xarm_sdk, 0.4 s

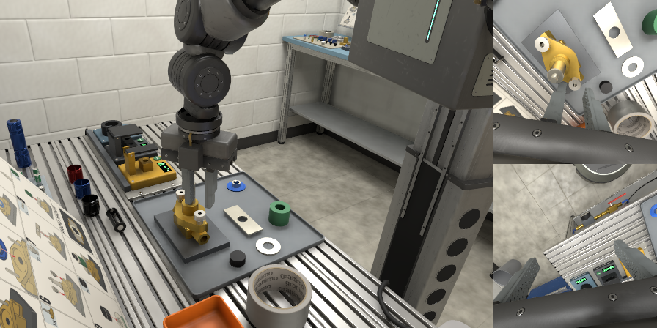R 412 -330 1129, 0 0 -100, 0 100 0, 110. L 560 131 968, -1 0 -100, -84 54 1, 25. Base. Camera 656 652 1325, -28 -83 -48, -96 29 6
right.set_servo_cartesian([412.2, -330.1, 1128.8, -180.0, 0.0, 179.9])
right.set_gripper_position(850)
left.set_servo_cartesian([559.7, 130.6, 968.4, 179.7, -0.1, -122.4])
left.set_gripper_position(196)
base.move(0.0, 0.0, 0.0)

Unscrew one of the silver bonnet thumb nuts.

right.set_servo_cartesian([412.1, -330.2, 1129.1, -180.0, 0.0, 180.0])
left.set_servo_cartesian([560.0, 130.6, 959.4, 179.8, 0.0, -122.1])
base.move(0.2, 0.0, 0.0)
